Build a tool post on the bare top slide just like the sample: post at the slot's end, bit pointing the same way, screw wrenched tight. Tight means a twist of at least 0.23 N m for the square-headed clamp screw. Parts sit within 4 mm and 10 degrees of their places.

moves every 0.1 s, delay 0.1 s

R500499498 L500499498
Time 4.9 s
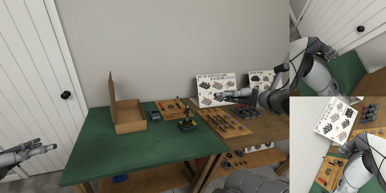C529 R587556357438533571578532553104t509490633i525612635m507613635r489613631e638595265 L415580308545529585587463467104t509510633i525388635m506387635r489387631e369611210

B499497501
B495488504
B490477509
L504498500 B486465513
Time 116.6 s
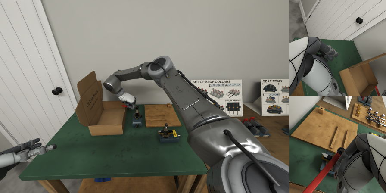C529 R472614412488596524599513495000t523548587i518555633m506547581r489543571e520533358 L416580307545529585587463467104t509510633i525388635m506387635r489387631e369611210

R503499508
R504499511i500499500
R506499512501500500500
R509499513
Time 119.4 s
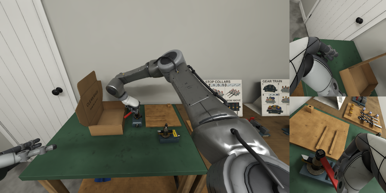C529 R479614400490597522599512494000t523548587i518555633m506547581r489543571e530527359 L416580307545529585587463467104t509510633i525388635m506387635r489387631e369611210

R486500516501500501500
R490499520
R494499522
R499499522502499501500
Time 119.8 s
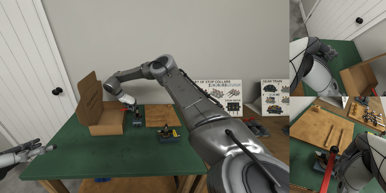C529 R473615408489597522599513494000t523548587i518555633m506547581r489543571e522532358 L416580307545529585587463467104t509510633i525388635m506387635r489387631e369611210

R504499522
R509499521502500500500
R513499520
R517499517502500499500
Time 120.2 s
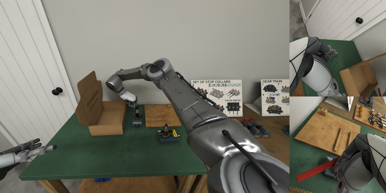C529 R474615418489596524599513494000t523548587i518554633m506547581r489543571e519535358 L416580307545529585587463467104t509510633i525388635m506387635r489387631e369611210

R521499513
R523499508501500499500e510498501
R524499503
R524499498
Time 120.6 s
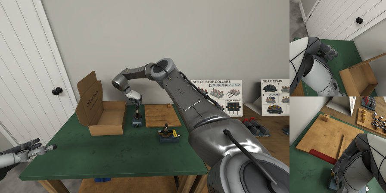C529 R483615423490596525599512495000t523548587i518554633m506547581r489543571e523535359 L416580307545529585587463467104t509510633i525388635m506387635r489387631e369611210

R524499494500500499500
R522499489
R520499485500501499500
R521499481499501498500
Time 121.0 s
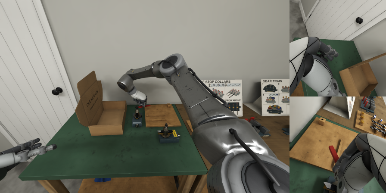C529 R492615420491596525599511495000t523548587i518554633m506547581r489543571e532531360 L416580307545529585587463467104t509510633i525388635m506387635r489387631e369611210

R521500477
R519500472
R514500467498500499500
R506500463
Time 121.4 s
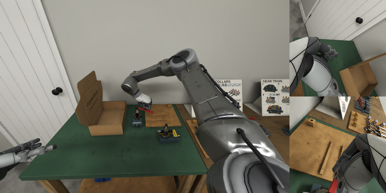C529 R501615410492596525599510494000t523548587i518554633m506547581r489543571e542527359 L416580307545529585587463467104t509510633i525388635m506387635r489387631e369611210

R497500461498500500500e502492497
R488500463498500501500
R481501465497500501500i500499500
R475501470
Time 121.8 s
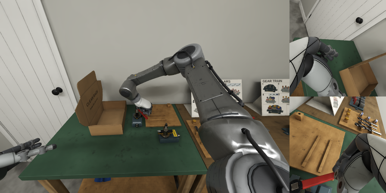C529 R499615395492597523599510494000t523548587i518554633m506547581r489543571e545522358 L416580308545529585587463467104t509510633i525388635m506387635r489387631e369611210

R471500475498500501500i500497499
R468500481498500502500i500495498
R467500486499500502500i501493497
R468500493500500502500i501492496
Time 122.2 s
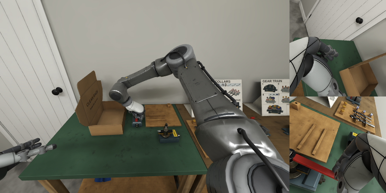C529 R486616386490597521599511494000t523548587i519552633m506547581r489543571e537523358 L416580308545529585587463467104t509510633i525388635m506387635r489387631e369611210

R471500499i501492496
R476500503
R482500504500499502500i501494497
R490500503i501494498
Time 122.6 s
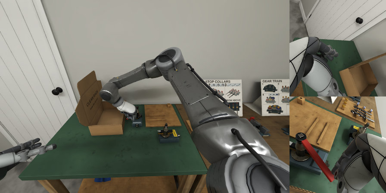C529 R475616385489597521599512494000t523548587i520546630m506547581r489543571e527525358 L416580308545529585587463467104t509510633i525388635m506387635r489387631e369611210

R497500501500500501500i501494498
Ri500500501
Ri500499500
R501499500i500498500
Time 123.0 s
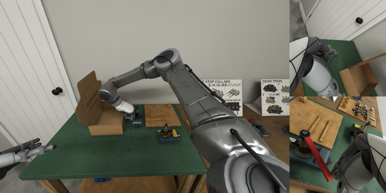C529 R473616386488597520599514494000t523548587i520543629m506547581r489543571e526526358 L416580308545529585587463467104t509510633i525388635m506387635r489387631e369611210

hold
R497499502i501495499
R489499506
R483500511501500501500i501496498e480506498
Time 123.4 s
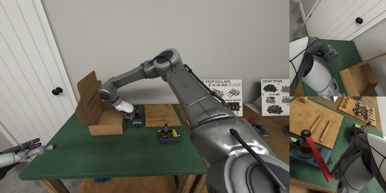C529 R472616387488597520599514494000t522548587i520542631m506547581r489543571e525526358 L416580308545529585587463467104t509510633i525388635m506387635r489387631e369611210

R481500514i501496498
R481500517i501493496
R484500518501500501500i501495497
R486500520i500498499
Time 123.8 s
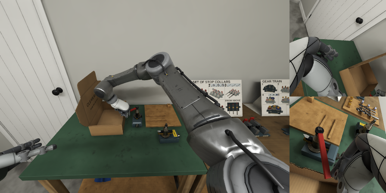C529 R464616393487597521599514494000t522547587i521541630m506547581r489543571e518529357 L416580308545529585587463467104t509510633i525388635m506387635r489387631e369611210

R488501521
R492501517i499500500
R496500508502500501500
Ri499500500
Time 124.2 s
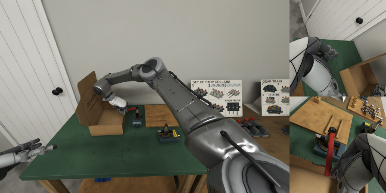C529 R459616401487597521599515494000t522548587i520542630m506547581r489543571e512534356 L416580308545529585587463467104t509510633i525388635m506387635r489387631e369611210

R501500500i500501500
Ri499502501
Ri499502501
Ri499502501
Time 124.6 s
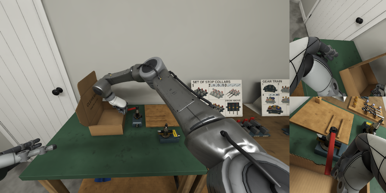C529 R459616401486596522599516494000t523548587i520543631m506547581r489543571e512534356 L416580308545529585587463467104t509510633i525388635m506387635r489387631e369611210

Ri499502501
hold
Ri499502501
Ri499502500
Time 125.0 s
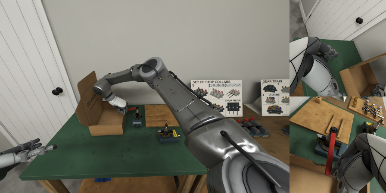C529 R459616401486596523599516494000t523548587i520545632m506547581r489543571e512534356 L416580307545529585587463467104t509510633i525388635m506387635r489387631e369611210

Ri499502500
Ri499503501
Ri499502501
hold
